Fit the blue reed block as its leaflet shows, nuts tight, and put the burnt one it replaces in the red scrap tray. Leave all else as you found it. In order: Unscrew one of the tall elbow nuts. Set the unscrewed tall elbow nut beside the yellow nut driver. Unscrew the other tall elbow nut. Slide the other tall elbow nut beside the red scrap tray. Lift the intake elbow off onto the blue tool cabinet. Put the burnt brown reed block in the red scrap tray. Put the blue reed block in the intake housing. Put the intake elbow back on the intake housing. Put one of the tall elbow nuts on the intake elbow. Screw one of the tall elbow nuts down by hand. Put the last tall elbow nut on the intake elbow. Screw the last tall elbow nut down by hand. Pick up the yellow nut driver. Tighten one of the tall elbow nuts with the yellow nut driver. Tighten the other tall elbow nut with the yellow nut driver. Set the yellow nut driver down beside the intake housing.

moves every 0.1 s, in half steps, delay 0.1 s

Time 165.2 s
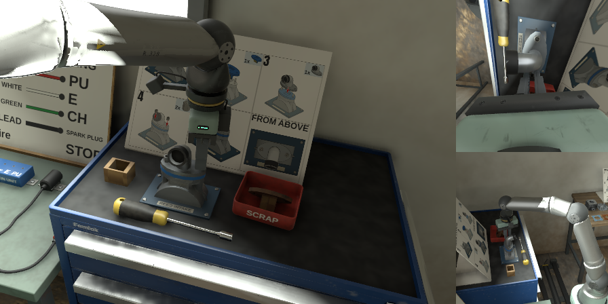C534 R499609393500600500520500598009e432539332

R498500500500602500500
R498500500500604500500
R498500500500604500500
R498500500500604500500
R498500500500604500500
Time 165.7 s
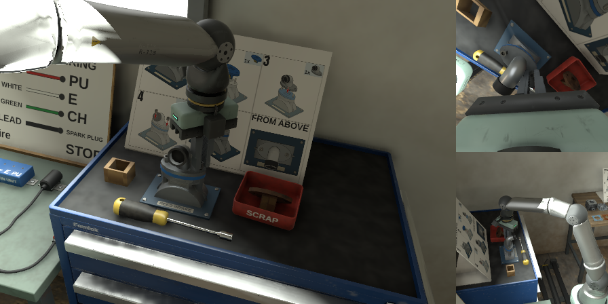C534 R498609393500600500593500536009e430539335

R498500500500602500500e496500502
R498500500500602500500
R498500500500604500500
R500500500500604500500
R500500500500604500500
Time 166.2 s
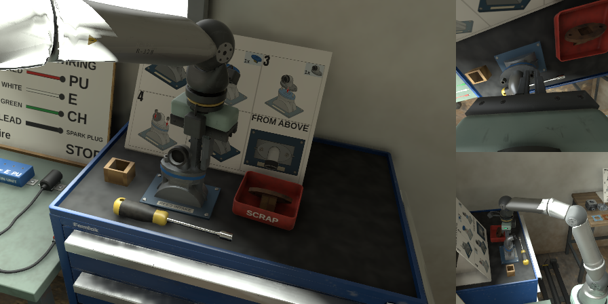C534 R498609393500600500586500449009e429539336

R500500500500604500500
R500500500500602500500
R500500500500602500500
R500500500500604500500
R500500500500604500500
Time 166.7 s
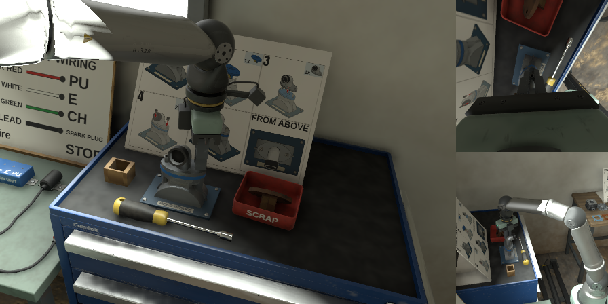C534 R498609393500600500505500400009e427540339

R500500500500596500510
R500500500500560500508
hold
hold
R500500500500492500500
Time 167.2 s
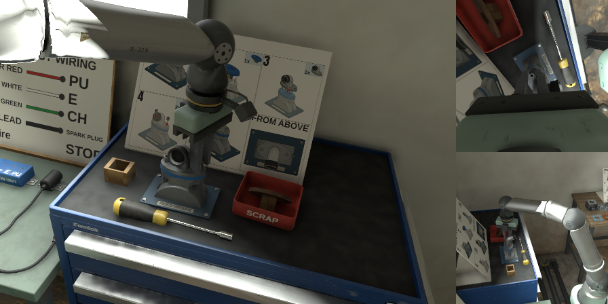C534 R498609393500600500441500419017e425540341

R500494500500454500500
R502488500500412500500
R504486500500394500500
R506490498500392500500
R504494498500392500500
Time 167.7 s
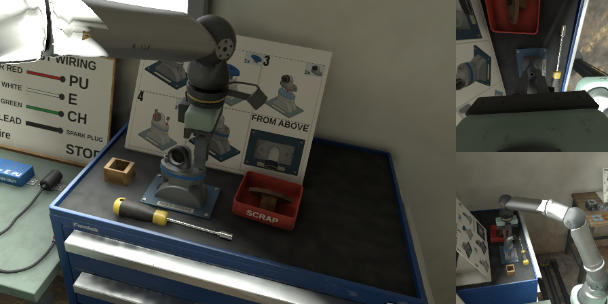C534 R499607394500600500494500400017e427540339

R500498500500390500500
R500500500500390500500
R500500500500392500500
R500500500500392500500
R500500500500392500500
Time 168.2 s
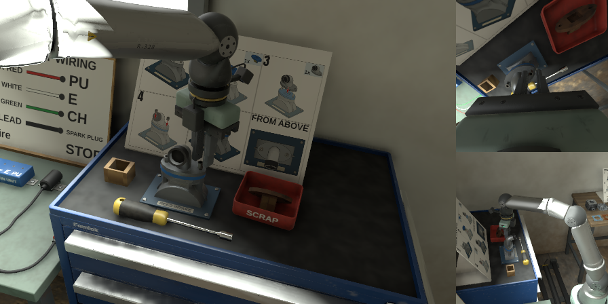C534 R499606393500600500589500454017e429540336

R500500500500392500500
R500500500500392500500
R500500500500392500500
R500500500500390500500
R498504502500390500500
